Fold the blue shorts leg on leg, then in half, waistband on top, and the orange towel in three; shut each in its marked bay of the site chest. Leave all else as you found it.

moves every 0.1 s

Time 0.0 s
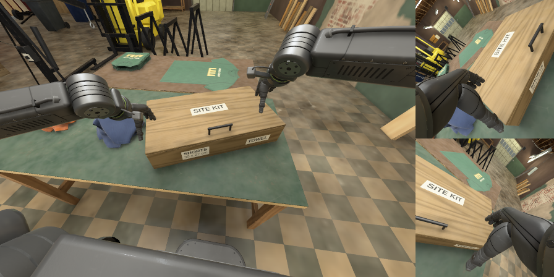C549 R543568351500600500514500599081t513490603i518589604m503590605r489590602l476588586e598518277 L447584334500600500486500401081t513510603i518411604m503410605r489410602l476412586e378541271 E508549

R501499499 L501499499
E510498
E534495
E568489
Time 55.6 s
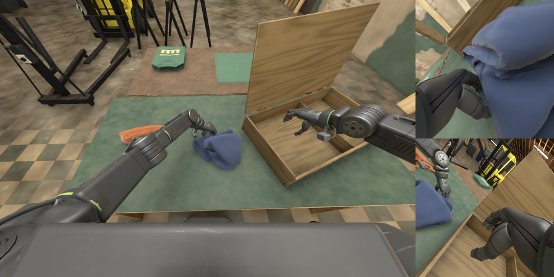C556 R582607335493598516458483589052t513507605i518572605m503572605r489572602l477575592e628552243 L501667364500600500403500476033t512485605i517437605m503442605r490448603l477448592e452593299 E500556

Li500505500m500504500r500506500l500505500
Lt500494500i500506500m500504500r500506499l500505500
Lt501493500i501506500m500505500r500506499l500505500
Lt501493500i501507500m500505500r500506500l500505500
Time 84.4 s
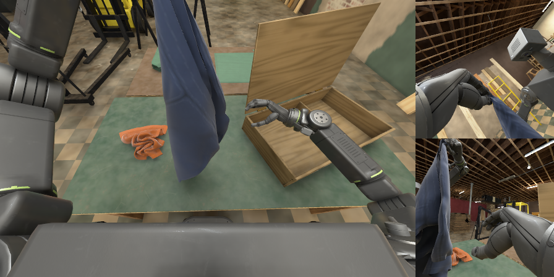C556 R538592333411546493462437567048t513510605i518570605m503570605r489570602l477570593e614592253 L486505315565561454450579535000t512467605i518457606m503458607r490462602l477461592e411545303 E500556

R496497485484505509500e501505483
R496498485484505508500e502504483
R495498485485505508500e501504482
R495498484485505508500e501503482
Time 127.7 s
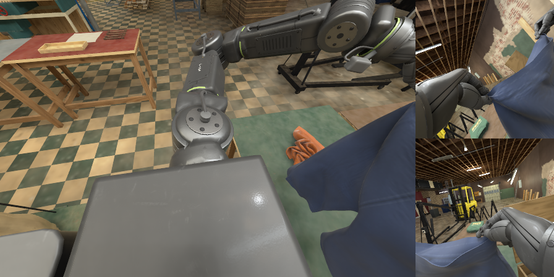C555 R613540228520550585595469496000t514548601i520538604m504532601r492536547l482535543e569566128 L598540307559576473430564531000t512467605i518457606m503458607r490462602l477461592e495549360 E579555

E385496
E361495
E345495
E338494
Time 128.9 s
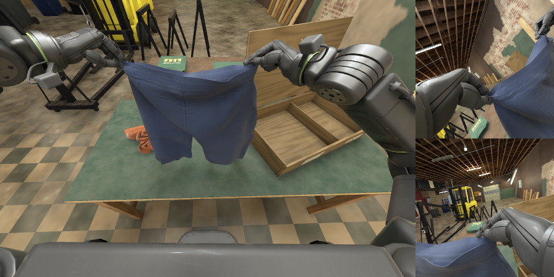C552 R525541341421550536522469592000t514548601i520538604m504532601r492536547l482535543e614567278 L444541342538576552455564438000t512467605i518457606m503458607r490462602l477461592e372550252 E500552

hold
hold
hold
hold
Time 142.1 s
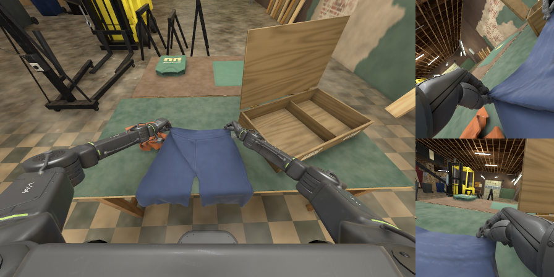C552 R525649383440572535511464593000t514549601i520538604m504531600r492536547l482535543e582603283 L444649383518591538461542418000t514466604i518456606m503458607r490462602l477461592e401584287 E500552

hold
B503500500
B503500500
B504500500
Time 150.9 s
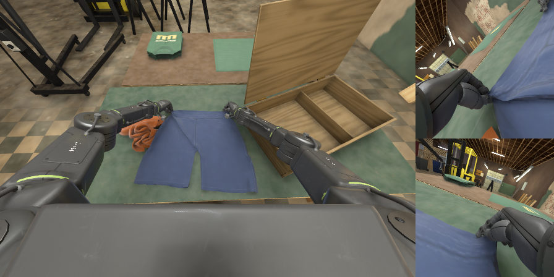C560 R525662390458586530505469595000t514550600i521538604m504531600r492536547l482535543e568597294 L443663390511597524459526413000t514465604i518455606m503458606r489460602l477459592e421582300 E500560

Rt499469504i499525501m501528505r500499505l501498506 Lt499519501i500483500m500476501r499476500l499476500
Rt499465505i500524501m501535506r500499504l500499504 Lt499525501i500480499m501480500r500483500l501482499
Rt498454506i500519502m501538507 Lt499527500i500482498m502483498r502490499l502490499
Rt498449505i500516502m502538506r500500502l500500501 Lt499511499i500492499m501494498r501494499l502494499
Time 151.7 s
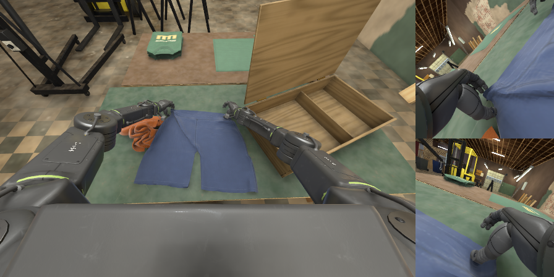C560 R525662390458586530505469595049t512505604i520565605m505569605r492534555l482533549e568597294 L443662390511597524459526413040t513487604i518434605m504434605r489434602l477433592e421582300 E500560

Rt500503500m500497500 Lt501486498i500506499m500503499
Rt500504500 Lt501491499m500503500r500504500l500504500
Rt500505500 Lt500508501i500497500m500499500r500496500l500496500
Rt500505501
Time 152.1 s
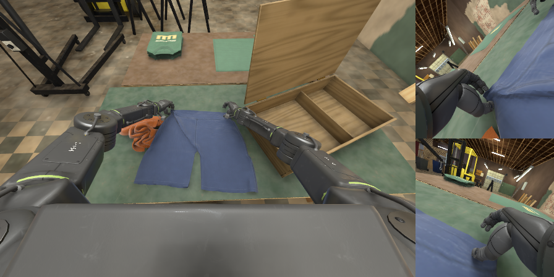C560 R525662390458586530505469595044t512509604i520565605m505566605r492534556l483532550e568597294 L443662390511597524459526413027t513477604i518439605m504437605r489438602l477437592e421582300 E500560

Rt500504501
hold
Lt500501500
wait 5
L500498497
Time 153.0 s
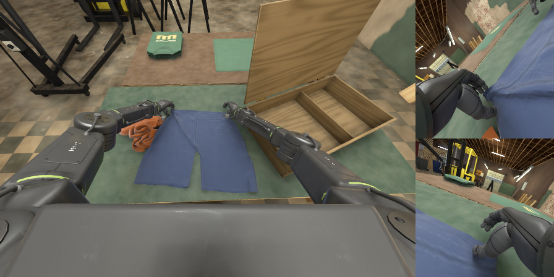C560 R525662390458586530505469595040t512513605i520565605m505566605r492534556l483532550e568597294 L443662390511597524459526413040t513487605i518435605m503435605r489434602l477433592e421582300 E500560

hold
hold
hold
R501491499t500497500i500503500m500503500 L499491499t500503500i500497500m500497500r500497500l500497500
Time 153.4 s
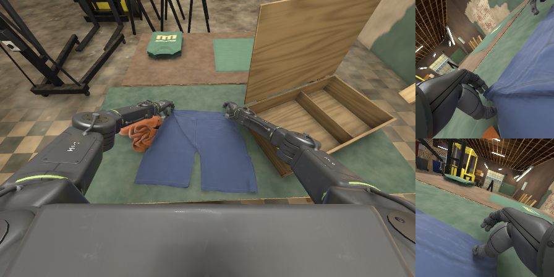C560 R525662390458586530505469595040t512513605i520565605m505566605r492534556l483532550e568597294 L442662390511597524459526413040t513487605i518435605m503435605r489434602l477433592e420582300 E500560

R503483499t500494500i500507500m500506500 L496482499t500507500i500493500m500493500r500493500l500495500
R505472499m500506500 L492470500i500494500
R506466498500500499500 L489464499
R503465497500497496500 L490465499498502500500l500498500
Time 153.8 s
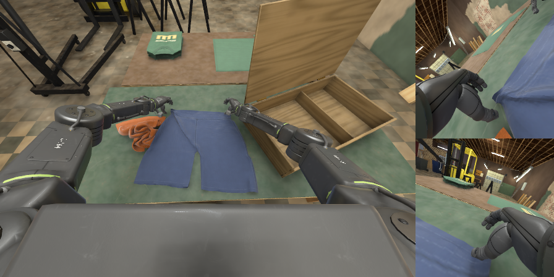C560 R526654390458586530505469595051t512508605i520572605m505572605r492534556l483532550e576592294 L440654390511597524459526413052t513493605i518428605m503428605r489428602l477428592e414574300 E500560

R500467495499493492500 L491470498497504501500
R499471492498490488500 L493474497496505502500
R499473489498489487500e515455517 L494477496495505503500
R499475484498489486500 L495479494495505503500
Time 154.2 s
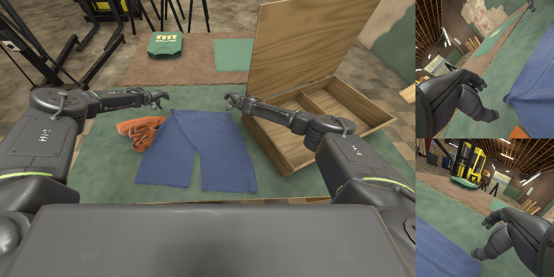C560 R526644388466591526493470595052t512507605i520572605m505572605r492534556l483532550e583580299 L437645389510598519454522414053t513494605i518428605m503428605r489427602l477426592e411563302 E500560

R498476481498488486500 L496480494495505503500
R498478478498488486500 L496482493495505503500
R497479476498488486500 L497483492495505503500
R497481474498488486500 L496485492495505503500
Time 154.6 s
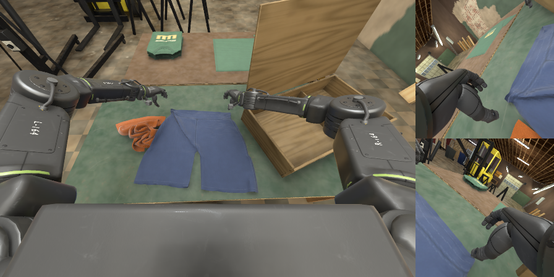C560 R525636381479596520475475593052t512507605i520572605m505572605r492534556l483532550e588567302 L436638387507599513448515416053t513494605i518428605m503428605r489427602l477426592e411554303 E500560

R497482473498488486500 L496486491496506502500e499488500
R498483472497488488500 L495486491496506502500e498489499
R498484471496487489500 L494487490496506502500e496490497
R499485468495486492500 L493488489496506503500e495492498
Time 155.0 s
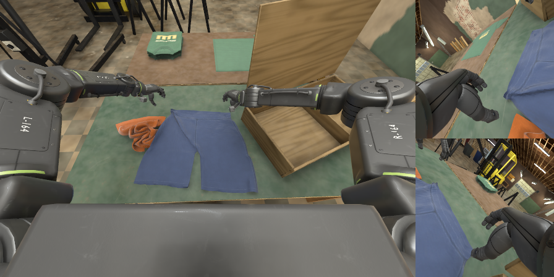C560 R525630371491598515459482589052t512507605i520572605m505572605r492534556l483532550e591555302 L434634385505600508442510419053t513494605i518428605m503428605r489427602l477426592e410549303 E500560

R500486465494486494500 L493489488497507503500
R500487461494486496500 L492489487497507503500
R499488458494485496500 L492489485497507502500e491494495
R499489455494485496500e512481491 L491490484497507502500e488496492
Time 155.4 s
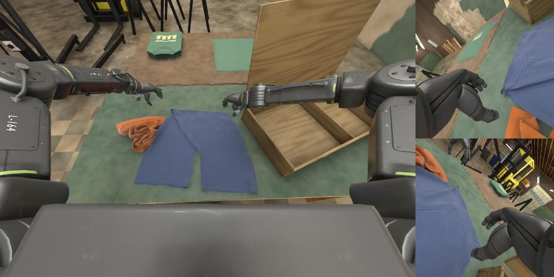C560 R525626359496600508443491582052t512507605i520572605m505572605r492534556l483532550e594546300 L431631380503600504435504424053t513494605i518428605m503428605r489427602l477426592e406546301 E500560

R498490453494486496500e514488489 L491491483497507502500e486498491
R498492458494488497500e513493490 L492493485498506502500e489499493
R499494467495490497500e509496493 L494494488498505502500e492500494
R499497480 Le497501498
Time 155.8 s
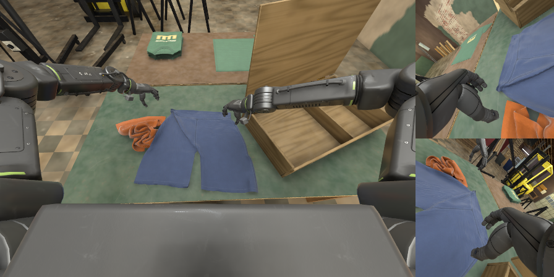C560 R525623344499600501432499573052t512507605i520572605m505572605r492534556l483532550e600542296 L428628376500600501430501429053t513494605i518428605m503428605r489427602l477426592e402545298 E500560

hold
R499499496
hold
hold
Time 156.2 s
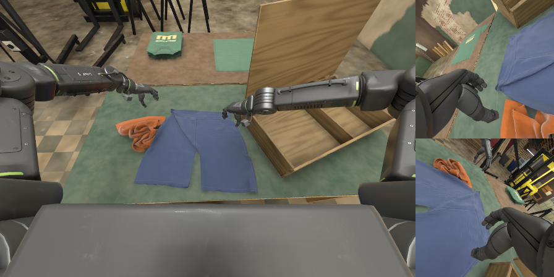C560 R525623342500600500430500571052t512507605i520572605m505572605r492534556l483532550e600542296 L428628375500600500429500430053t513494605i518428605m503428605r489427602l477426592e401545298 E500560

R500499499
hold
Rt500499500i500501500
Rt500495500i500505501m500503500r500499504l500500501
Rt500489500i499511501m499509501r499500519l501497510
Rt500485499i498514499m498514500r497523542l499508532
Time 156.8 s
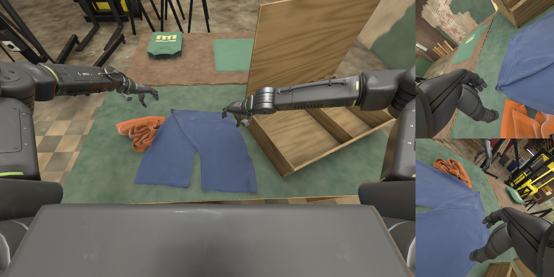C560 R525623342500600500430500571067t512500605i520581606m505578606r492532568l483530556e600542296 L428628375500600500429500430053t513494605i518428605m503428605r489427602l477426592e401545298 E500560

Rt500487498i498511498m498514499r497546542l494535540
Rr498554525l492553526 L500499498
Rr500532506l495544506
Rm500502500r501515498l499522495
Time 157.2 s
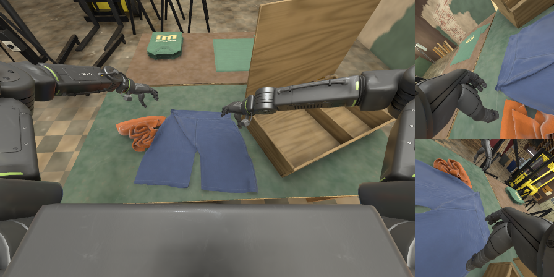C560 R525623342500600500430500571081t512490603i518589604m503589605r489584603l476581590e600542296 L428628375500600500429500430053t513494605i518428605m503428605r489427602l477426592e401545297 E500560

Rr500507499l501510495
Rl500506497
Rr500503500l499506497
B500506496
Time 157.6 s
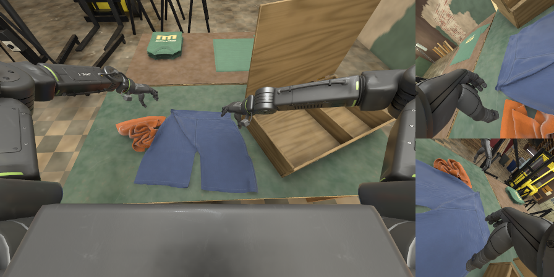C560 R525623342500600500430500571081t512489603i518589604m503590605r489590602l476587586e600542296 L427628375500600500429500430053t513494605i518428605m503428605r489427602l477426592e401545297 E500560

B499518488
B499532479
B498543472
B498552467
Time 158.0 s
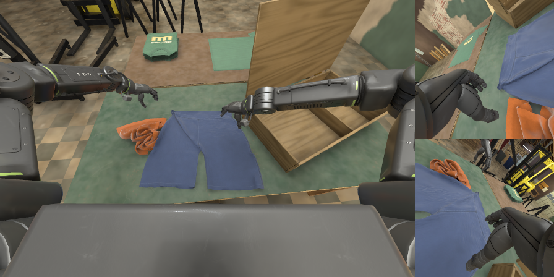C560 R524623342500600500430500571081t512489603i518589604m503590605r489590602l476588586e601542297 L427628375500600500429500430053t513494605i518428605m503428605r489427602l477426592e402545296 E500560

B499557463
B499558462
B499555464
B499548468
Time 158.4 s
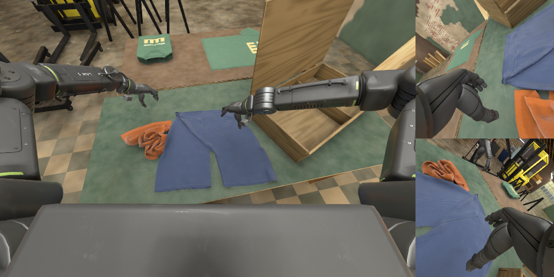C560 R525623342500600500430500571081t512489603i518589604m503590605r489590602l476588586e603542297 L428628375500600500429500430053t513494605i518428605m503428605r489427602l477426592e404545297 E500560

B499538474
B499526483
B499513492
hold
